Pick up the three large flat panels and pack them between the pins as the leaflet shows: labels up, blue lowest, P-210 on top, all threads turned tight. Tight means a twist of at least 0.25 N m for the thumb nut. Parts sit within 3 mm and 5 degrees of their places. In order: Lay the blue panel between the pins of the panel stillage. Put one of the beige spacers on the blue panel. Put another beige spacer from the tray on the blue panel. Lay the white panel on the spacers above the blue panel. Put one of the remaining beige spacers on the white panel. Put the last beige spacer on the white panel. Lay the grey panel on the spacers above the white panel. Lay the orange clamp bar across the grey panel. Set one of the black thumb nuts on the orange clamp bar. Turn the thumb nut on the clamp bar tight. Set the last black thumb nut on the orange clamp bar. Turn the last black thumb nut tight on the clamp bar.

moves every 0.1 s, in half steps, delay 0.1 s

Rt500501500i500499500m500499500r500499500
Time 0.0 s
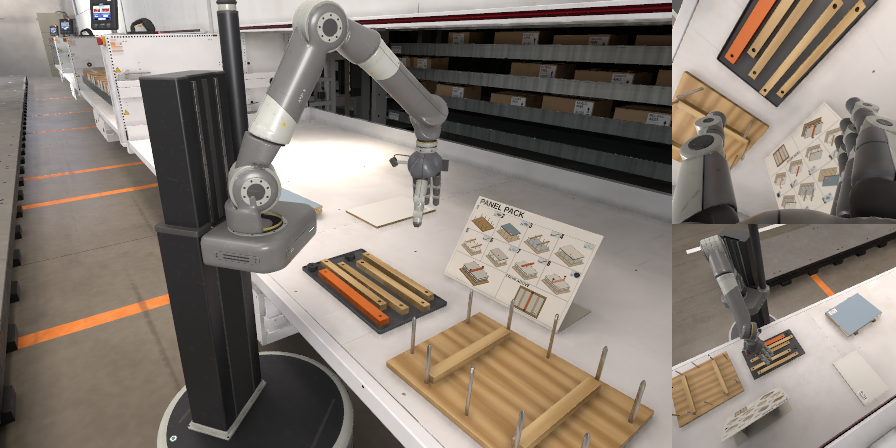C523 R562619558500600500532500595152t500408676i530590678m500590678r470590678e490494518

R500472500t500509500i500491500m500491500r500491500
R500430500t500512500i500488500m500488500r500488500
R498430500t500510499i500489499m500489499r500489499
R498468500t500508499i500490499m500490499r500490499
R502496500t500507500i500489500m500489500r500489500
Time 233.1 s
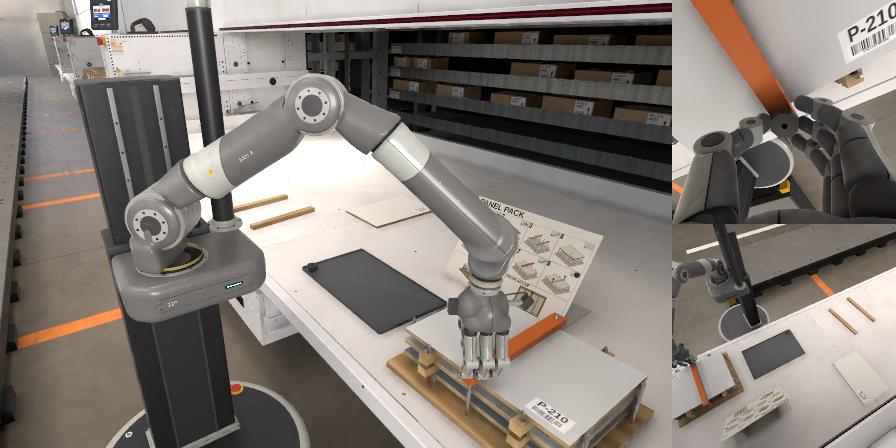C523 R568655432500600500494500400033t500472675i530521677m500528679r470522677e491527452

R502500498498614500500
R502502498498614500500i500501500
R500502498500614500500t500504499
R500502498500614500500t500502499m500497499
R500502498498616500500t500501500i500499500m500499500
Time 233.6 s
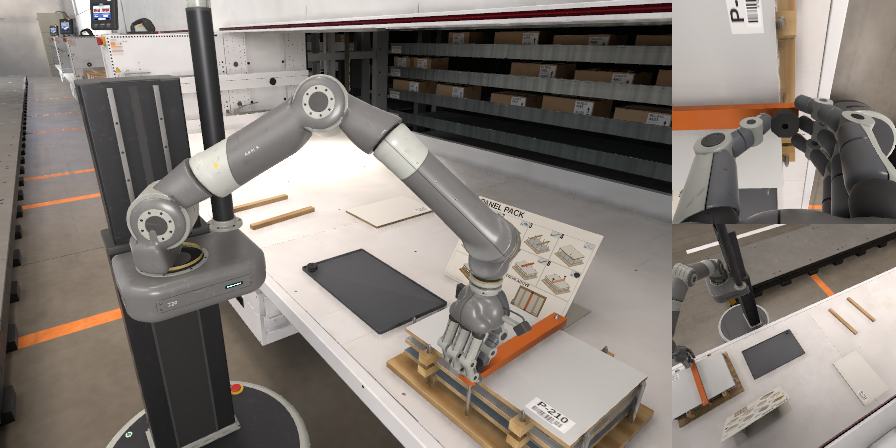C523 R568655432500600501409500460033t500472675i530522677m500528679r470522677e493530464

R500500498498596500500t500499500i500501500m500501500r500501500
R500500498500552500500t500497500i500502500m500502500r500503500
Rt500496500i500504500m500503500r500505500
Rt500493500i500509500m500505499r500508500
Ri500510500r500509500
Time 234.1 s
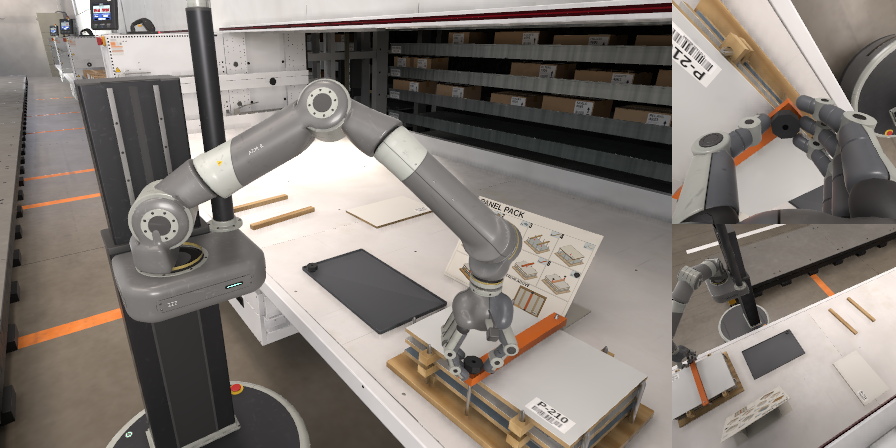C523 R568655432500600500401500515039t500469676i530525677m500532679r470526677e494533471

Rr500507501
Rm500501500
R498500502t500499500i500502501
Rt500499500m500499500
Rr500501500
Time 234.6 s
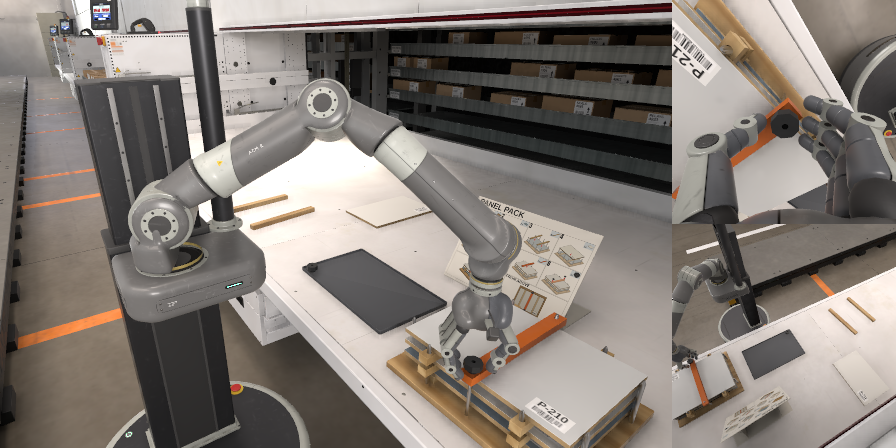C523 R568655432500600500401500514048t500464676i530534678m500535678r470534678e494533471

hold
hold
R500500500500452500500
R500500500500402500500
R500498500500386500500
R498498500500386500500
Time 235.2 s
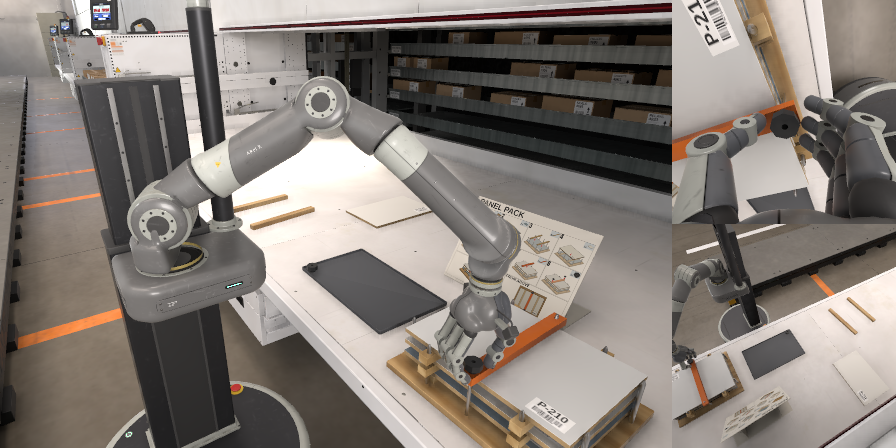C523 R568655432500600500405500468048t500464676i530534678m500535678r470535678e493532467

R498500500500384500500
R500500500502386500500
R500498500502386500500
R498500500500386500500
R498500500500386500500
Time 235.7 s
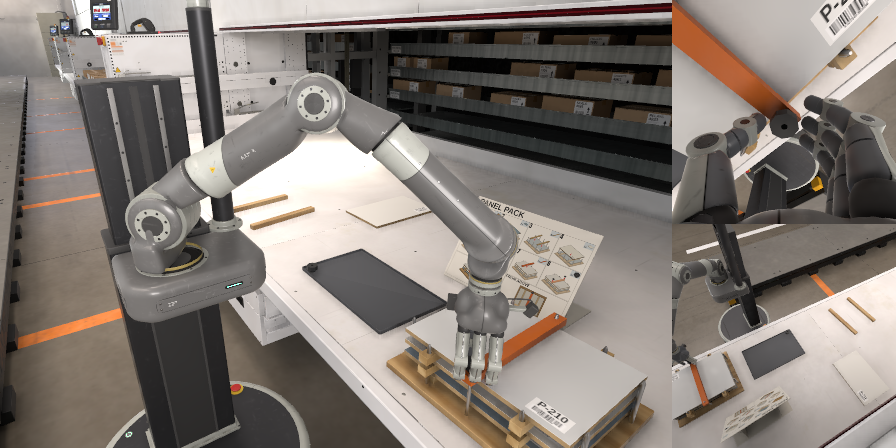C523 R568655432500600500486500401048t500464676i530534678m500534678r470535678e491528456

R500498500502386500500
R500498498502386502500
R500500498500386502500
R500500500500388500500
R500500498500390500500
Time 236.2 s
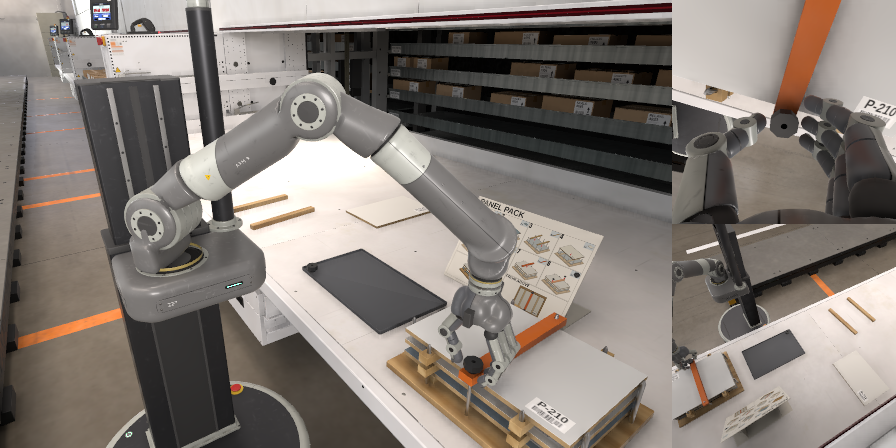C523 R568655432500600500582500443048t500464676i530534678m500534678r470535678e489527445

R500500498500392500500
R500500500502392500500
R500500500502392502500
R500500498500392500500
R500500498500394500500
